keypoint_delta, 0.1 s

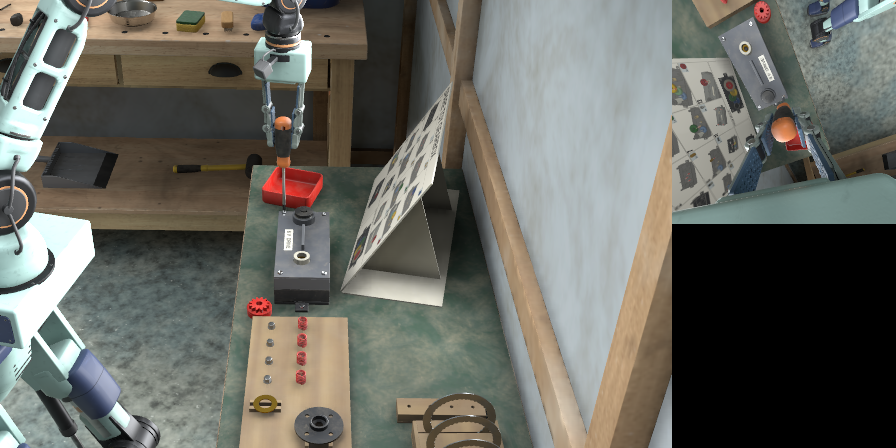R -79 808 1498, 0 100 -1, -99 0 14, 32. Base. Camera 1051, 1 56 83, 100 -3 0

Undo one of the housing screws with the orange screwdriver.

R500502500468500504532500495 B500500500
